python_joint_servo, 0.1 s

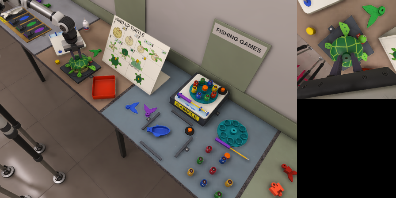R joints -56 107 104 125 83 70 -137, 633 -27 101, 0 1 -100, 94 -33 -1, 27. Torso joints 672. Base. Camera 263 -1035 1036, 41 42 -81, 73 -68 1
arm.servo_j([-0.969, 1.872, 1.812, 2.180, 1.448, 1.213, -2.388])
arm.gripper.move(0.027)
torso.move(0.672)
base.move(0.000, 0.000, 0.000)

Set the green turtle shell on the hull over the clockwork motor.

arm.servo_j([-0.958, 1.858, 1.837, 2.180, 1.476, 1.199, -2.403])
arm.gripper.move(0.021)
